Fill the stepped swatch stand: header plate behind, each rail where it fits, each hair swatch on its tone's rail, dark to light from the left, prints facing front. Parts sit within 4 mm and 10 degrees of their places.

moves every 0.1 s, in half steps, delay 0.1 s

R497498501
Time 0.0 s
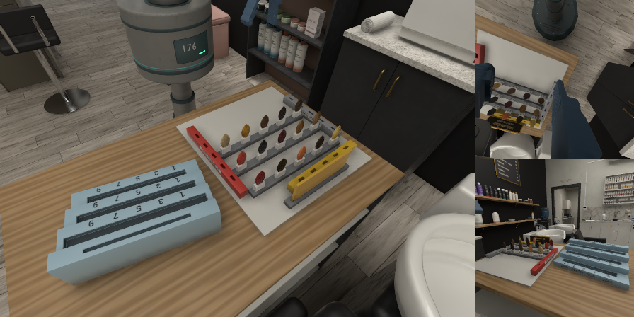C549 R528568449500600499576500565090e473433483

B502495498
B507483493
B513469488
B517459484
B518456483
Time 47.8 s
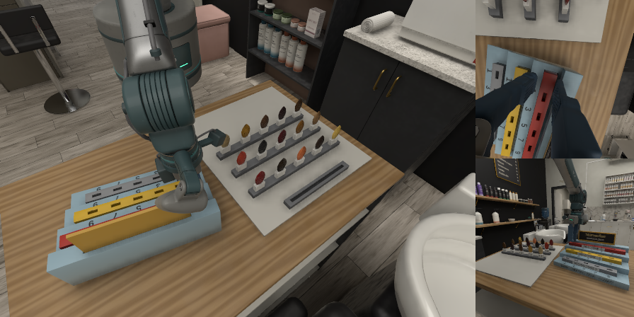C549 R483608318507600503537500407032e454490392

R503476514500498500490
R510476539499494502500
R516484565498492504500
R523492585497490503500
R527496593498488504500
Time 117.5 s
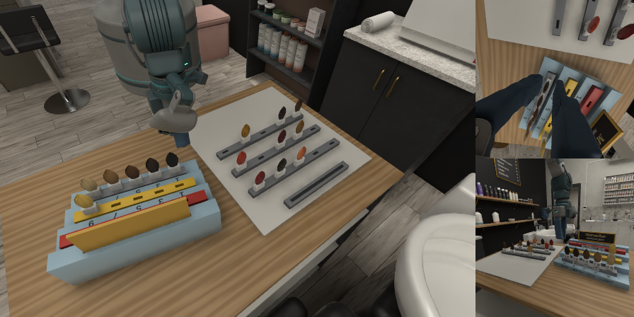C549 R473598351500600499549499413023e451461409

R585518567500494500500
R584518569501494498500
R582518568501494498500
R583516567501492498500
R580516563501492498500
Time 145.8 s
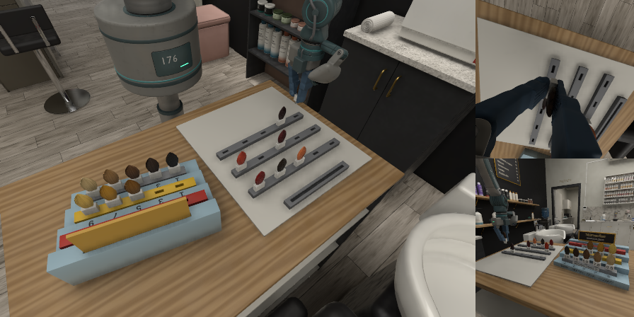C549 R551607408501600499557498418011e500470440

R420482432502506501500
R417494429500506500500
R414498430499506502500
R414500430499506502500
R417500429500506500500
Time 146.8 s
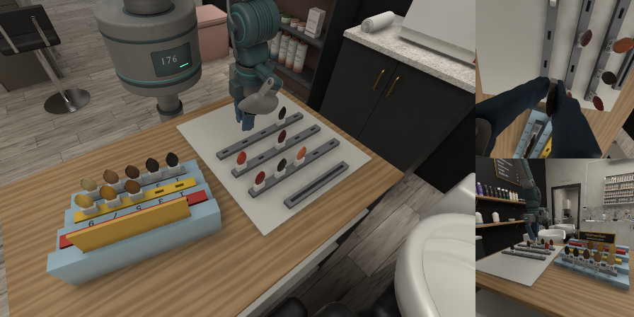C549 R507605370500600499547499412011e475464418

R417500429
R417500429500506500500
R416502431
R418502432497506501500
R418502432497506501500
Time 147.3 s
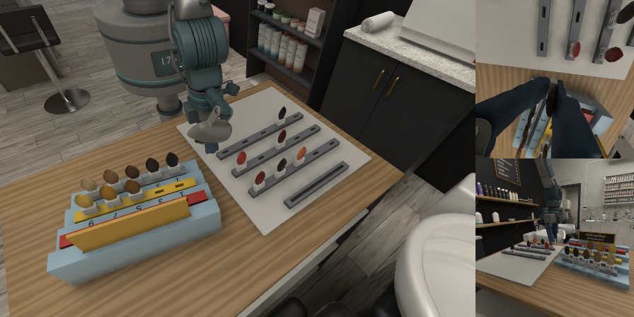C549 R485606350500600500543500410011e461468407

R418502432499506502500
R418504432499506502500
R423510436497506501500
R431516441497506501500
R450518458
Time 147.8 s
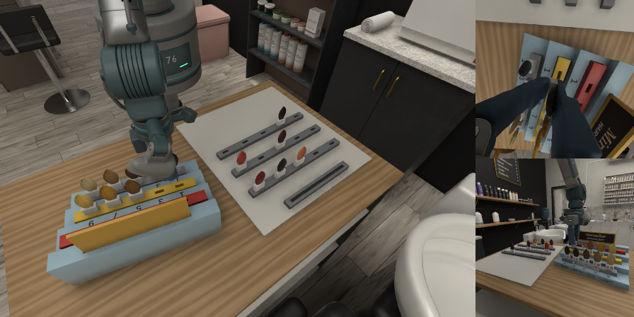C549 R463608331500600500538500408011e448475397

R472514478
R490506494
hold
hold
hold
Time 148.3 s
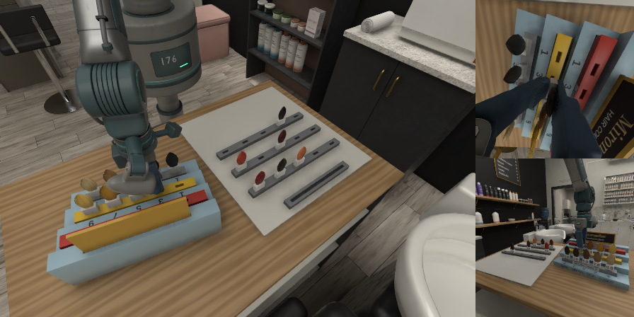C549 R458611326499600499537500407011e444480394

hold
hold
R504496506
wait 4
R498500504
R498504504
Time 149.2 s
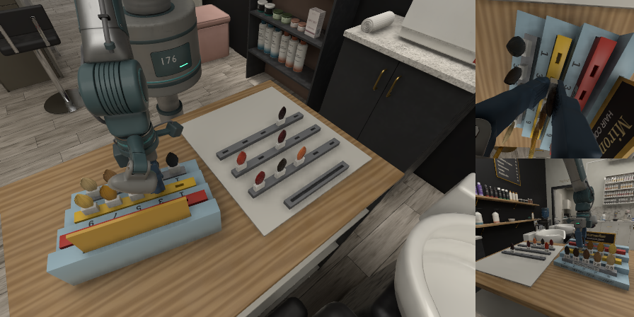C549 R458611326499600499537500407011e445480394

R498508504
R499508502
R501508503
R500508504
R500508504
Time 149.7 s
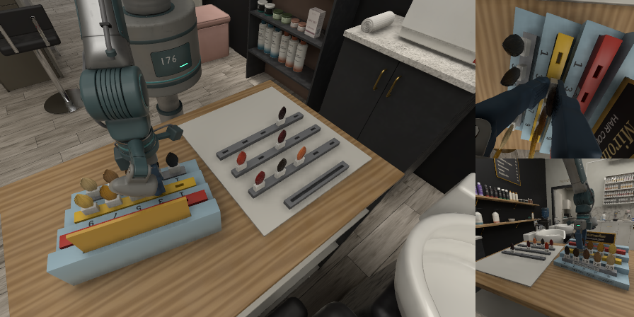C549 R458613327499600499537500407011e445482393

R501506503
R501502503
hold
hold
R501498503500502500512
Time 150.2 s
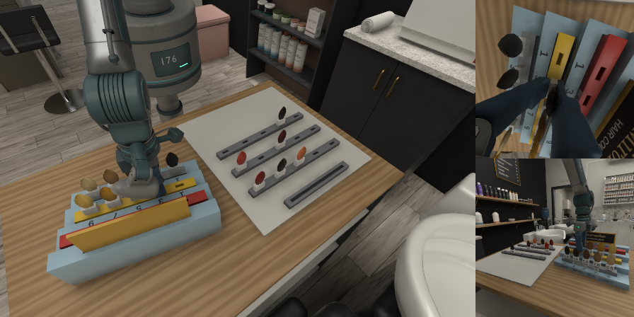C549 R458615327499600499537499407011e445483393

hold
R499498502500500500500
hold
hold
hold
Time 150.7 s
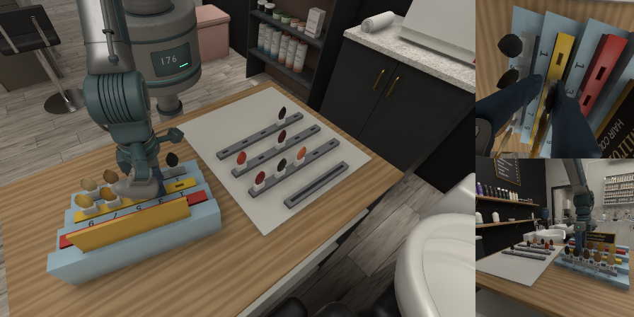C549 R458615327499600499537500407023e445483392

R503480499
R503456497
R503422499
R503402503
R520402508500498500500
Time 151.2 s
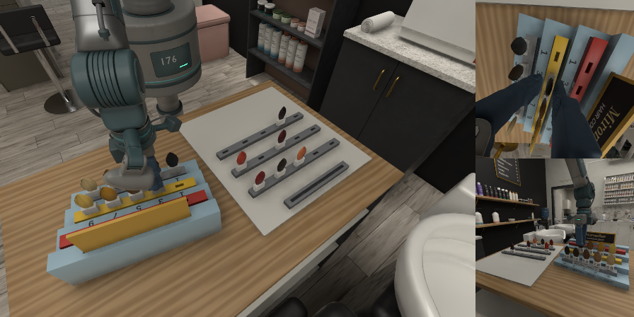C549 R459604326499600499537499407023e444478395

R541420515500496500500
R571452523502494501500
R593482532502492501500
R605508534500490500500
R605520534500490500500
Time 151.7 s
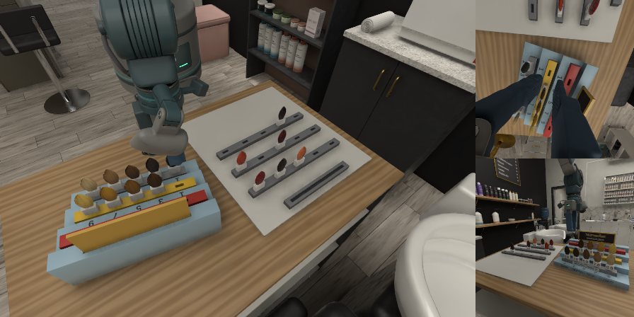C549 R475590331499600499541500409023e451468403

R603526534501490498500
R602526531499490497500
R602526531499490497500
R603528534501490498500
R604528532501492498500
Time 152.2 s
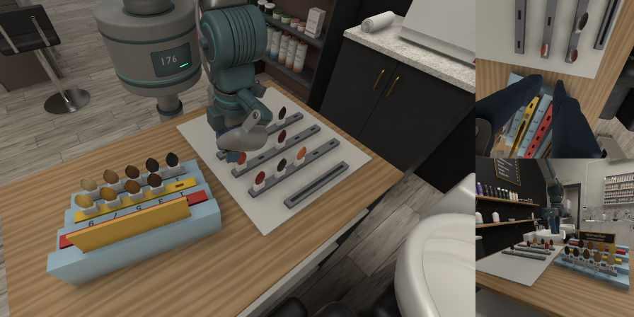C549 R503598339500600499550500413023e466474405

R604526532498492499500
R600524530498490499500
R592524529499492497500
R567518521501494498500
R542510513501496498500
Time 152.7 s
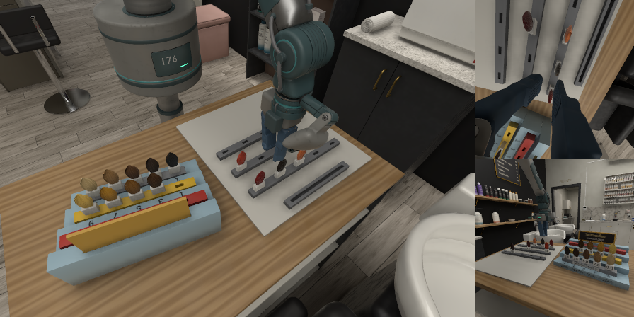C549 R530606347500600499556500417023e482484408

R517502507
hold
hold
hold
hold
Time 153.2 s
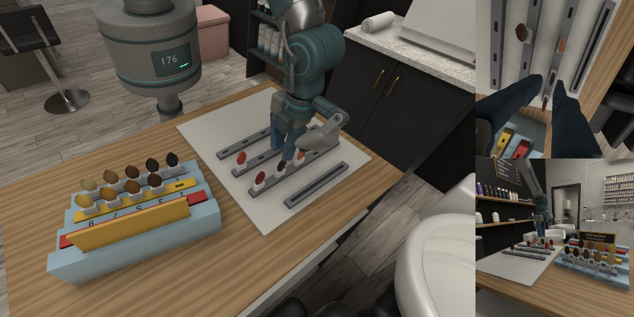C549 R533607348500600499557499418023e485487409

hold
R497498501
hold
R497498501
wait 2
R498508499
R501524498
R501544498
R500556500
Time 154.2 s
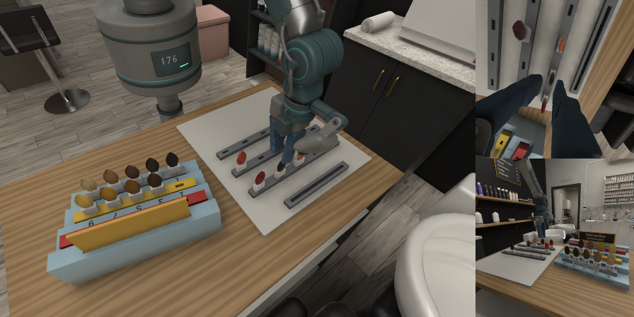C549 R533609348500600499557499418023e485489408

R499560502
R497558503
R497546503
R497532503
R498514504
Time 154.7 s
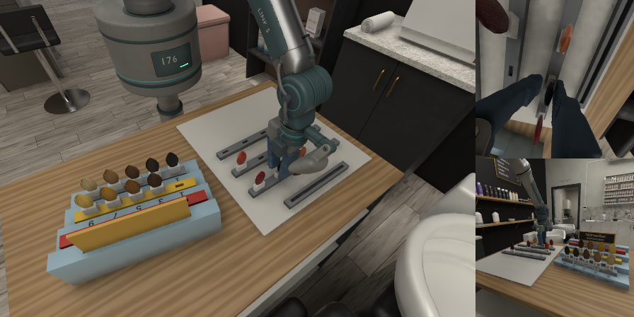C549 R533625347500600500557500418023e487500405

R498502506
R496496505
hold
hold
hold
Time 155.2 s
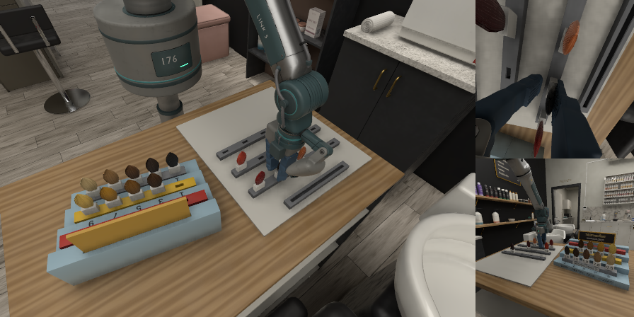C549 R533627348500600499557499418023e487501405

R499498502500500500486
hold
hold
R499496502500500500497
hold
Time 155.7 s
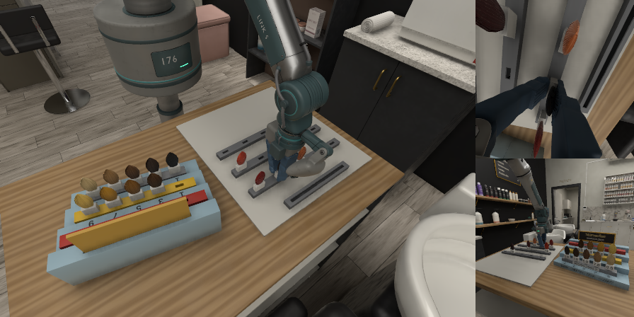C549 R533627348500600499557499418011e487501405

R499496502498500499497
hold
hold
R497498501
R497490501
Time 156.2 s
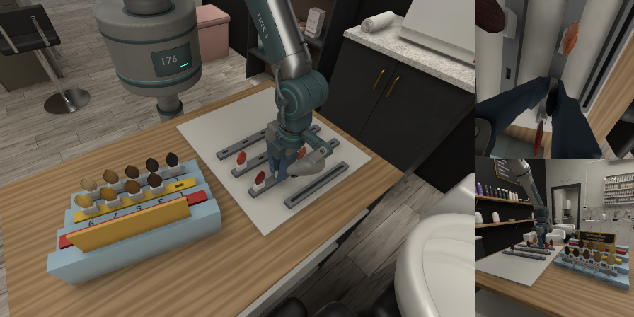C549 R533627348500600499557499418011e487500405

R497474501
R499452502
R497426501
R482416497
R453428489502504501500
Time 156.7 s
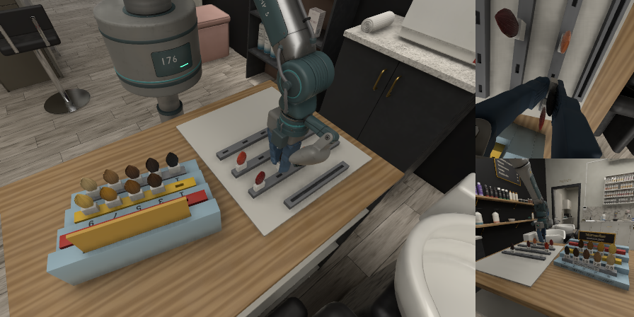C549 R533615348501600498557498418011e486493407

R424454484502508501500
R408480477502510501500
R400494476500510500500
R398500475499512502500
R399500478499512502500
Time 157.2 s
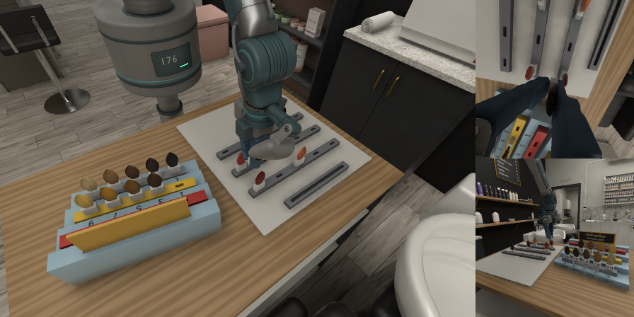C549 R511608342501600499551499414011e474482405

R399500478501510503500
R399500478501510503500
R400502476499510502500
R401502477500510500500
R407502479500510500500
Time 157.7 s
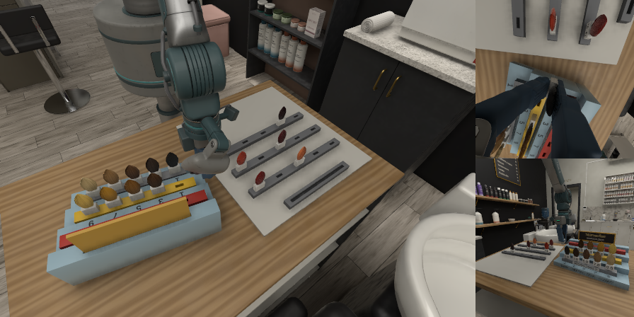C549 R484609335500600499542500409011e460478400

R424504484499510502500
R452508491
R476508496499502502500
hold
hold
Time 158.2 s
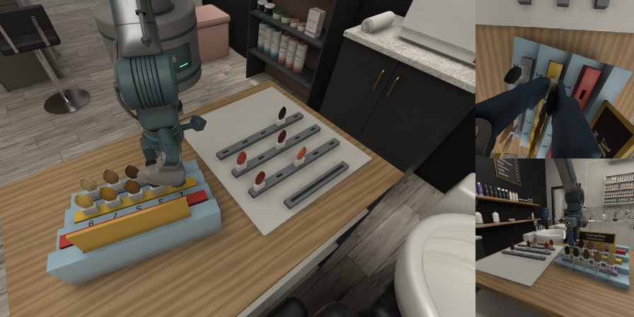C549 R469611331499600500537500407011e451479396

hold
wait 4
R500498504
R500502504
R498506504
R498508504
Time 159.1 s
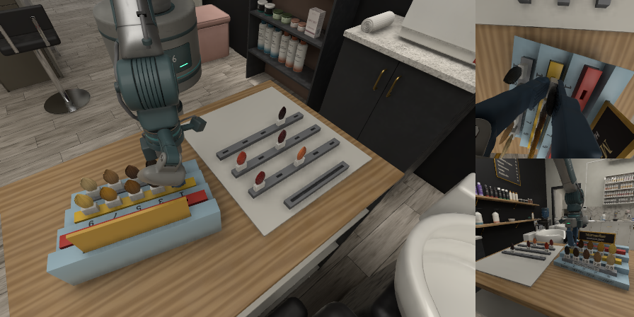C549 R469611331499600499537500407011e451479396

R498508504
R500508504
R501506503
R501506503
R501504503
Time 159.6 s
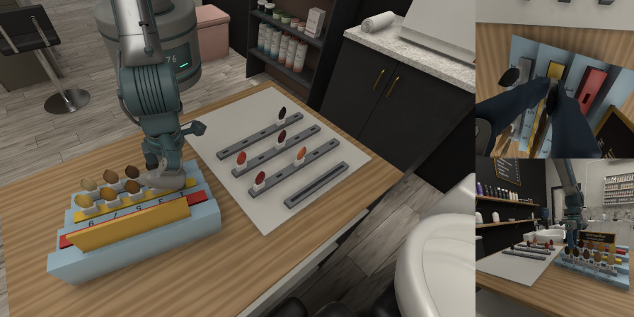C549 R469614331499600499537500407011e451481395

R500502504
hold
hold
hold
R499498502501500498512
hold
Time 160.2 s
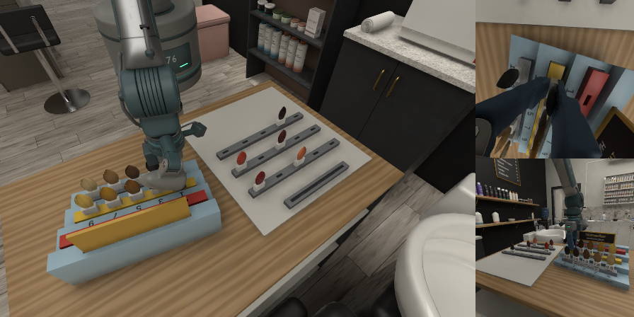C549 R469615331499600499537500407011e451482395

hold
hold
hold
hold
R503480499
R503458497
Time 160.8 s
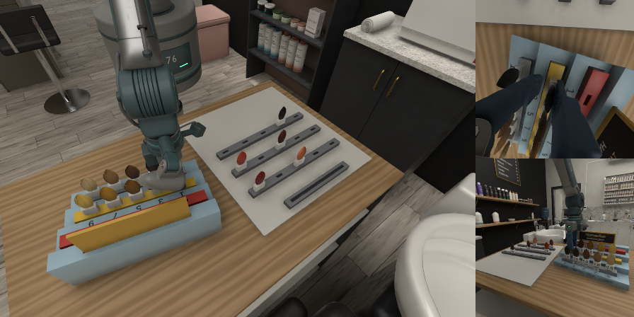C549 R469615331500600500537500407023e451482394

R503428499
R503408503
R514404508
R531418513500498500500
R560446522500494500500
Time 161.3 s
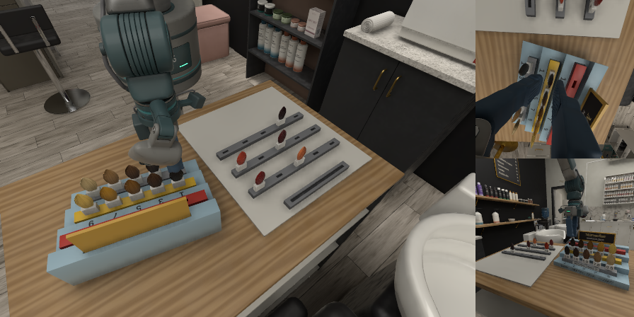C549 R471595331500600499537499407023e450471401

R586472533500492500500
R597498538502492501500
R597514538500492500500
R596524535500492500500
R598524536500492500500
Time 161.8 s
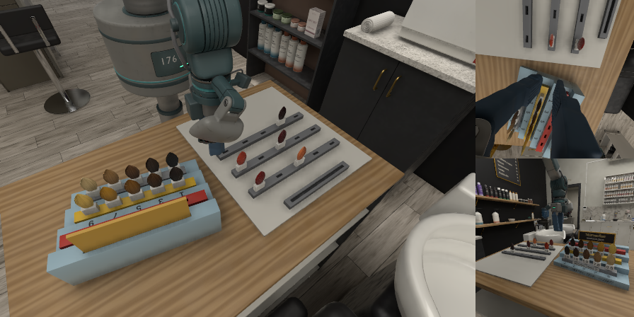C549 R494592339500600499544499410023e461468407

R598524536500492500500
R598524536499492497500
R596524535499490497500
R596524535501490498500
R596524535501492498500
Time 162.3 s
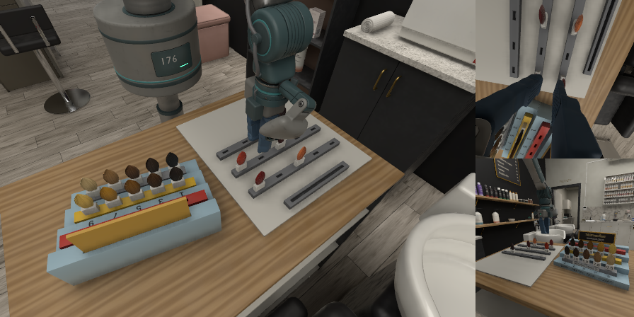C549 R521599349499600499551500414023e476475410

R595524532498492499500
R591522531498492499500
R583520530499492497500
R560514522
R537508515501498498500
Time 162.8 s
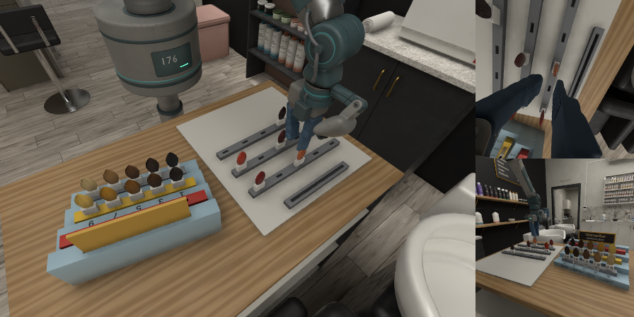C549 R545606357500600499557499418023e490487414

R517502507
hold
hold
hold
hold
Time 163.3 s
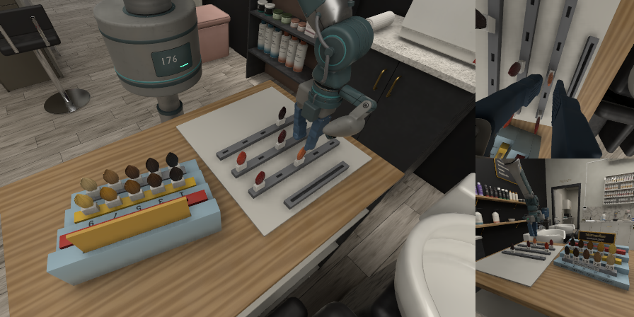C549 R549607358500600499557499418023e493490415

hold
R494496500
hold
hold
hold
R499510502
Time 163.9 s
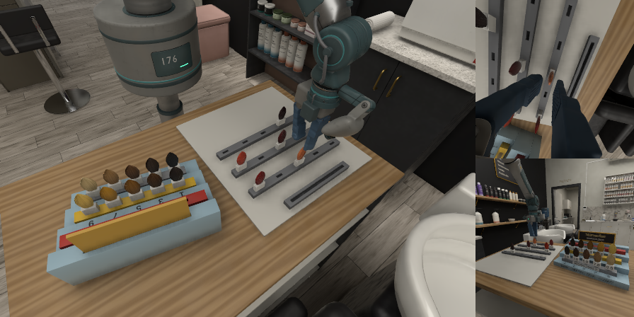C549 R548607358500600499557499418023e492489415

R498524504
R497542503
R497554501
R497560501
R497558501
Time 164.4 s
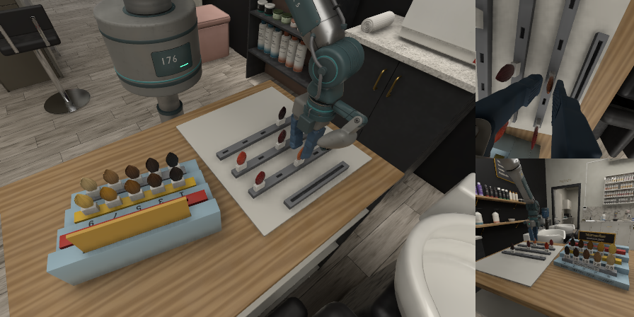C549 R548617358500600500557500418023e494495413

R497546503
R497530503
R497512503
R496502505
R496498505
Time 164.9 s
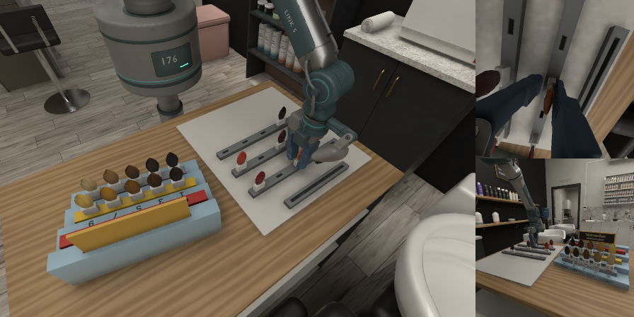C549 R548627358500600499557499418023e495503412

hold
hold
R497498501500500500486
hold
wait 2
R497496501
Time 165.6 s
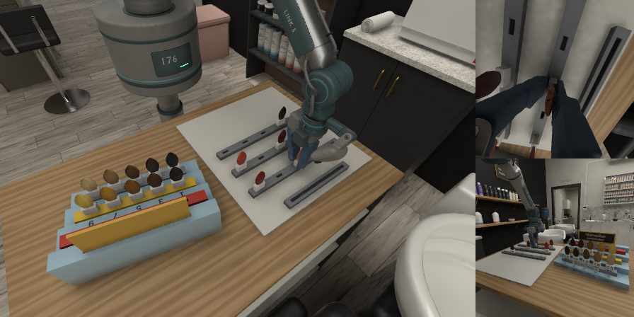C549 R548627358500600499557500418011e496503412

hold
R497496501500500500497
hold
hold
R497480501
